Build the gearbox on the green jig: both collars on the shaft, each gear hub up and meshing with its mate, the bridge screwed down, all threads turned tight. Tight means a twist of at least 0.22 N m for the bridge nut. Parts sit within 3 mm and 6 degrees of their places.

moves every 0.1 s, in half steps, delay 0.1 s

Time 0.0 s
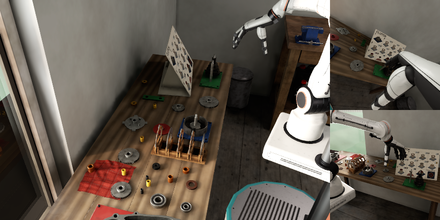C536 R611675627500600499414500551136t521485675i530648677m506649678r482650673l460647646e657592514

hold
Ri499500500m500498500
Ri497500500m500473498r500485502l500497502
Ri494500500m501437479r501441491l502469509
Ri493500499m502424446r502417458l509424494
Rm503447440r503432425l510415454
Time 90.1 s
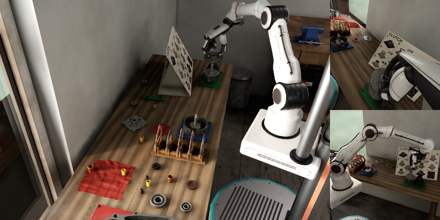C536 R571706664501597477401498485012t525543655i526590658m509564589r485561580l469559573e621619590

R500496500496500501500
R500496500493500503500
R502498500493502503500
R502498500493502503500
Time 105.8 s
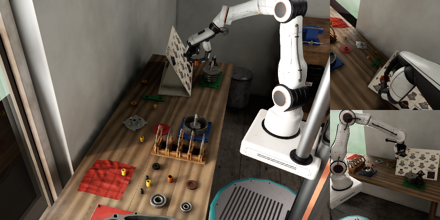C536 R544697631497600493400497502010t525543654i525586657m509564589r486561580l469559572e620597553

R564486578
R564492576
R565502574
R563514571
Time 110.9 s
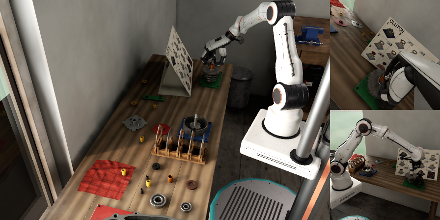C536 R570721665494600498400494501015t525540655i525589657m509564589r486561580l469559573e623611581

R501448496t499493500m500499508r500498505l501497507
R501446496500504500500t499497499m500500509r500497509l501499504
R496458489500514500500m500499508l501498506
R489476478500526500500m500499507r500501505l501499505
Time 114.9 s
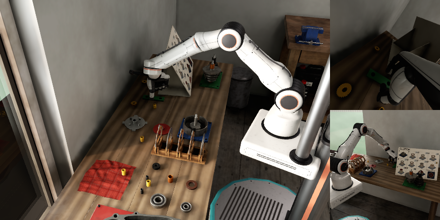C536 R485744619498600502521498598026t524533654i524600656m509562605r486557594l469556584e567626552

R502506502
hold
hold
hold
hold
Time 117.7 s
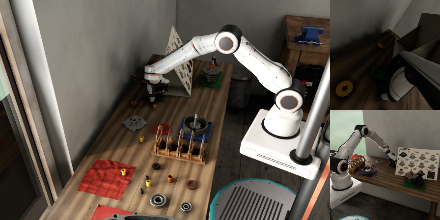C536 R484751620497600502519499598014t524542655i524593657m509562605r486557594l469556584e565629553

Rt501509495i502491495m500500495r500500496l501501496
R502496500t501506497i501495498r500500496
R502494500t501508498i501492499m500500495r500500496l501501496
R502484498500498500500i501491498m500500496r500500496l500501497
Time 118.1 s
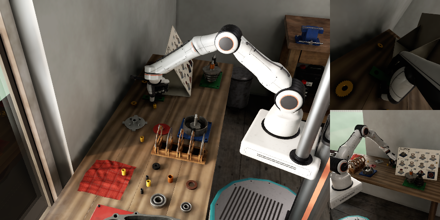C536 R484751620497600502519499598014t524542654i525593655m509562601r486557590l470556581e565629553

R505468497500494500500t501510497i501490497m500500496r500501496l500501497
R512452486500488500500t501512496i502489496m500501497
R523438469500480500500r499502498l500500498
R534430455500474500500t501513495i502488495m500501498r499502498
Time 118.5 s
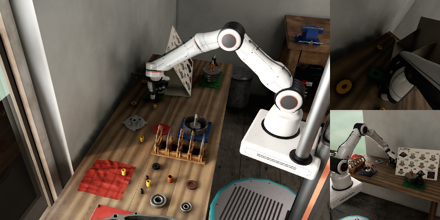C536 R485747619497600502515499599014t524541655i524592656m509562596r486558586l470558577e569624552

R545430449500474500500
R557434449500474500500t501514494i502486494m500500498r500501498l501501499
R567436452498474500500
R573440463498474498500t502516494i503485494
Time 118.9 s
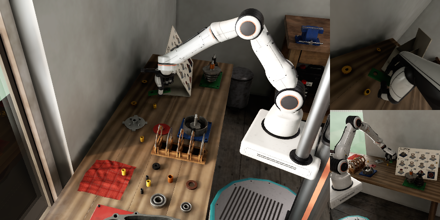C536 R495731608496600502494497600014t524542655i524593657m509563593r486560583l469558576e584608544

R581444477498472498500
R588450494498474500500t502517493i503484493m500500499r500500498l500500499
R592452509498474500500
R591454523498474498500t501518492i502483491m500501498r500501498l500500499
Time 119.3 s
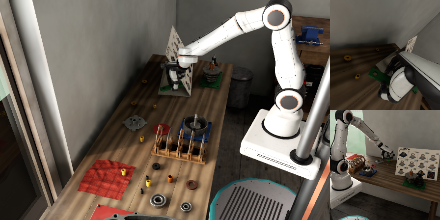C536 R512719602496600501473497596014t525542655i525593657m509563592r486560582l469559575e607596537

R587458539498476498500
R575466547498480500500t501519492i503481491l500501499
R561472551500482500500
R551478549500482498500
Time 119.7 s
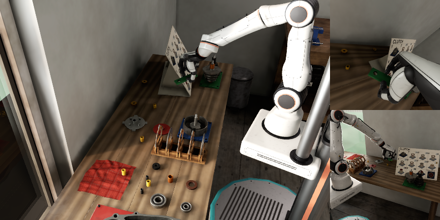C536 R530710610495600500455498590015t525542655i524593657m509564590r486561581l469559573e625592532

R542482550501484496500
R537486547500486498500t501519491m500500499r499500499l501500499
R533490546500486500500
R533492546500486500500
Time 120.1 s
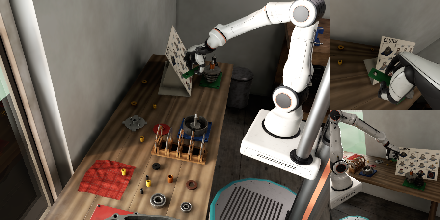C536 R539706621496600499444499583015t525542655i524592657m509564590r486561580l469559573e628592531

R533492548502484498500
R533494546502484498500
R533496546502484500500
R534496550500482500500
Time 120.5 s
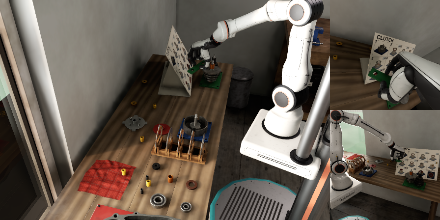C536 R546705631497600499435499576015t525542655i524592657m509564589r485561580l469559572e626592535

R537498557500480500500
R542500566502478500500
R547502573502474500500
R553502582500470500500
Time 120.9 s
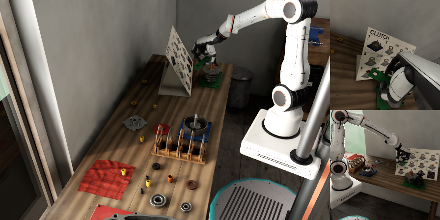C536 R554705644497600498425499566015t525542655i524592657m509564589r485561580l469559572e624594544

R555504584500468500500
R557508586502466500500
R552510578502468500500
R545510568500472500500
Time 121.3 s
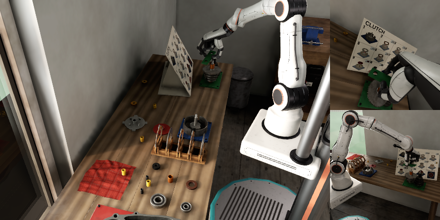C536 R566706663497600498411498545015t525542655i524592657m509564589r485561580l469559572e623600562

R536508553500478500500
R521508530500486500500
R510504514502490498500
R505502505502494498500
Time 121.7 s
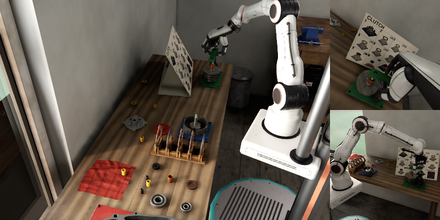C536 R573708674497600497404498529015t525542655i524592657m509564589r485561580l469559572e624608577

hold
hold
R500498498500500500500
hold
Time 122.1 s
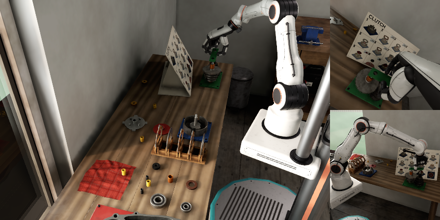C536 R574709675498600497403498526015t525542655i524592657m509564589r485561580l469559572e624608578

hold
hold
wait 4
R499496496
R499498494
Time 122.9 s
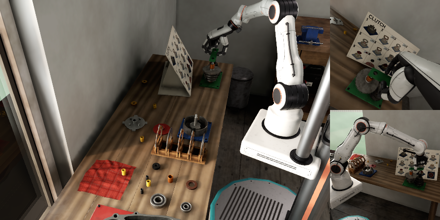C536 R574709676498600497403498526015t525542655i524592657m509564589r485561580l469559572e624609578

hold
hold
R500496498
hold
R500498498498500502500
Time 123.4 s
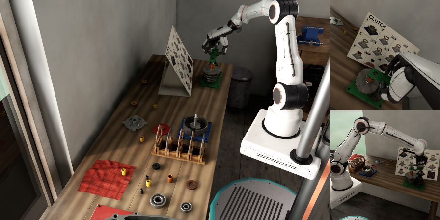C536 R574709675498600497403498526015t525542655i524592657m509564589r485561580l469559572e624608578

R500498498495498503500
R502498498493498503500
R502498498493500505500
R502500498493500505500
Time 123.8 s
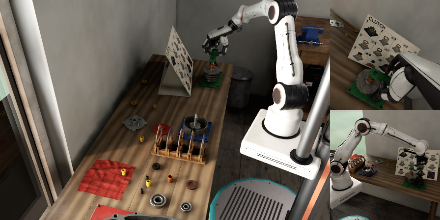C536 R574709675496600493403497525015t525542655i524592657m509564589r485561580l469559572e625610580

R502500498491500505500
R502500500491500505500
R502500500493498503500
R500500498493498503500
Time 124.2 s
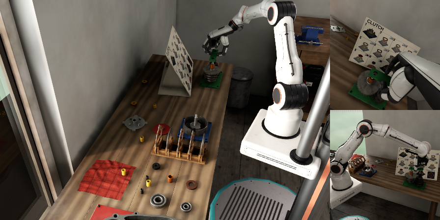C536 R574710675492599487403495525015t525542655i524592657m509564589r485561580l469559572e625612583

R500498498493500505500
R502500498493500505500
R502502498493500505500
R500506498493500503500
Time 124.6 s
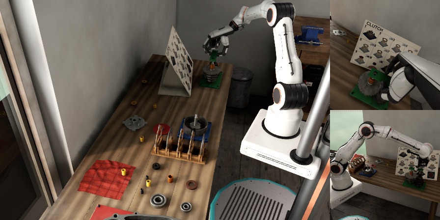C536 R574710675489598482403494525015t525542655i524592657m509564589r485561580l469559572e626615586

R500512498496500501500
R501516496
R500516498
R500516498
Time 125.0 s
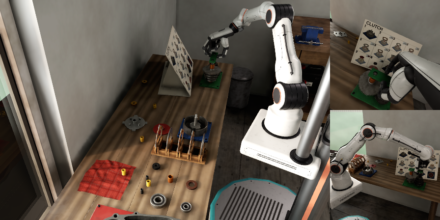C536 R574713675488597479403493525015t525542655i524592657m509564589r485561580l469559572e626617588

R501516496
R501512496
R500508498
hold
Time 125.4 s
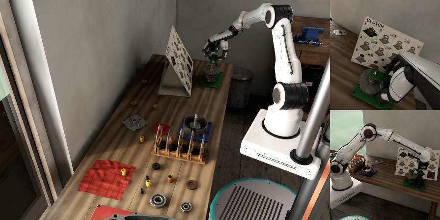C536 R574717675488597479403494525015t524542655i524592657m509564589r485561580l469559572e626618590

hold
Rt502516493i503484492
R501500496t500507497i501493497
Rt500499500i500501500l500500501
R500498498l500500501
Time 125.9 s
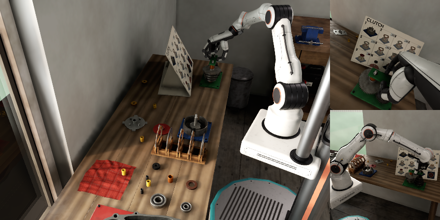C536 R574717675488597479403493525015t525542655i524593657m509564589r485561580l469559572e626618590

R500496498t500497500i500502500l501500500
R500492498t500497500i500503500l501500499
R501478496t499493500i499506500m500499505r500498503l500499502
R499462496m500498510r500499505l501496505
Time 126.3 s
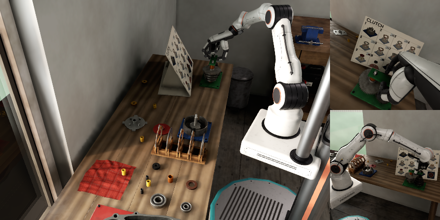C536 R574716675488597479403493525019t524539655i524595657m509564590r485561580l469559572e626618590

R494454489m500498511r501496507l501498506
R485454479500502500500m500500508r501498508l502497505
R468448462502504500500i500500499m500500506r500499506l502498504
R452444445502506500500r500501505l501498504
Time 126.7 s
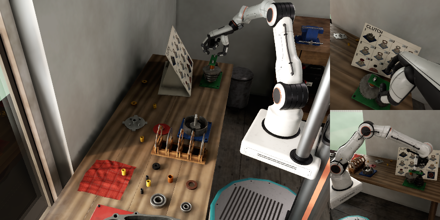C536 R571707672488597480404493526025t523534655i523600657m509562602r486557589l469555579e625614586

R446448436502506498500r500500503
R440450433502506498500m500500501r500500503l500501502
R439454431502506498500
R440458431502506500500l500501502
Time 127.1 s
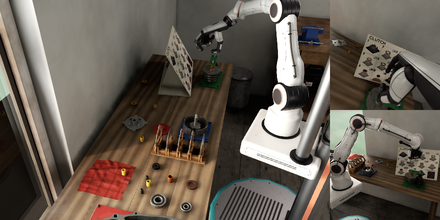C536 R559696659488598482405494531025t524534655i523599656m509562605r486557593l470555583e623604571

R438462433502506500500
R436468433502508498500
R433472430502510498500
R435478430502510498500
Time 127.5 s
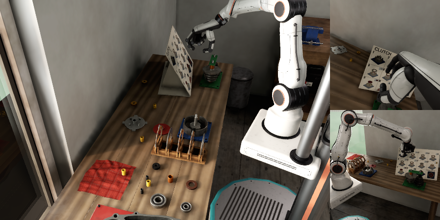C536 R545689644488598485407494536025t524534655i523599656m509562605r486557594l469555585e621597556

R435482428502512498500
R435488428504514499500
R433490426504514499500
R435492426504514499500
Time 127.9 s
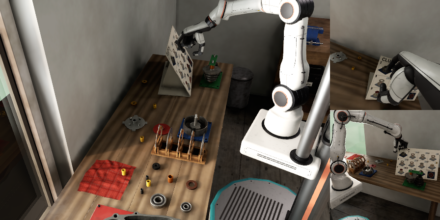C536 R530686629489599488411495545025t524534655i523599656m509562605r486557594l469555585e622594544

R433498428505516497500
R430504432507518497500
R423510439505518497500
R419520448505516497500
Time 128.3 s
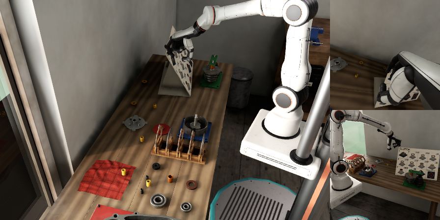C536 R514686614491599494417496556025t524534655i523599656m509562605r486557594l469555585e623593536

R415530464502514498500
R415534472502514498500
R416540480502512498500
R417544486502510500500
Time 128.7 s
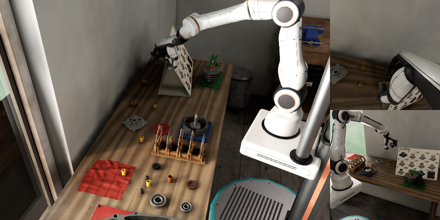C536 R496693606494600497424497565025t524534655i523599656m509562605r486557594l469555585e613594539

R418550490502510500500
R420554493502510498500
R426558496502510498500
R431564499502510500500
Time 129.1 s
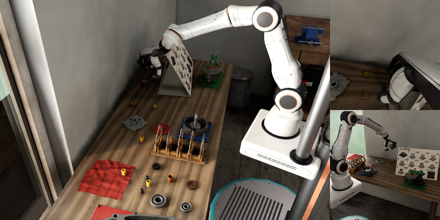C536 R477704603496600499428498570025t524534655i523599656m509562605r486557594l469555585e597601544

R439570500502510500500
R445576501502508500500
R453582504502508500500
R461586504502508500500
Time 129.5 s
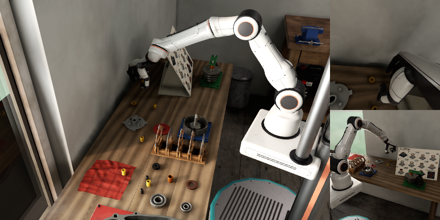C536 R463721603498600500432499574025t524534655i523599656m509562605r486557594l469555585e581611547

R473584504502508500500
R485578506
R495558505502504502500
R501542504
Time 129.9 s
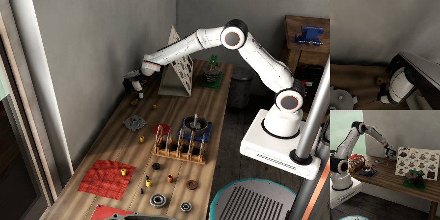C536 R457738603499600501435499576025t524534655i523599656m509562605r486557594l469555585e569622549

R501522504
R504512503500502500500
R504502503
hold
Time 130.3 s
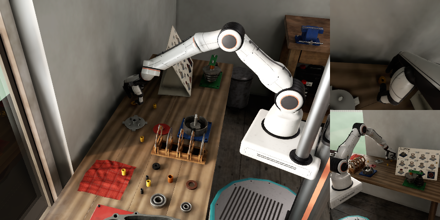C536 R457743603499600501436498577025t524534655i523599656m509562605r486557594l469555585e567625550

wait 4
R504498503
R506498503
hold
R502498500
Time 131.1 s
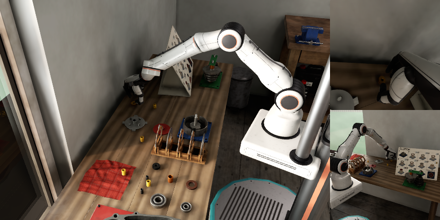C536 R457743604499600501437498577025t524534655i523599656m509562605r486557594l469555585e567625550

hold
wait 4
R502514500
R502530502502500500500
R502532502
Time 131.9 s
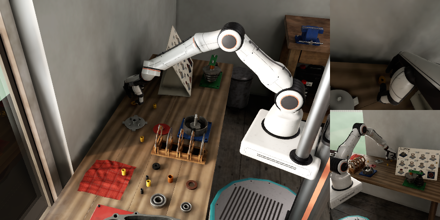C536 R457744604499600501437498577025t524534655i523599656m509562605r486557594l469555585e566626551

R502522500
R502514500
R502508500
R502502500
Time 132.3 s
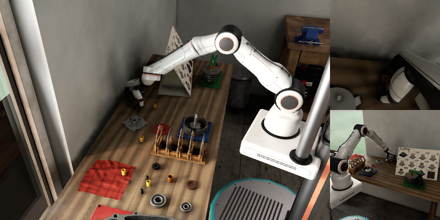C536 R457751604499600502437498577025t524534655i523599656m509562605r486557594l469555585e564629551

hold
hold
Rt501507500i501495501
Rt501512500i501489501
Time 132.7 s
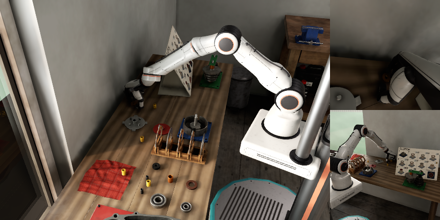C536 R457751604499600502437498577025t524534655i524599656m509562605r486557594l469555585e564629551

Rt500512500i501488500
Rt500499499i500499499r500500499l501500499
Rt500504496i501494495m500500497r500500497l501501497
Rt502512493i503488492m500499495r500500496l501501496
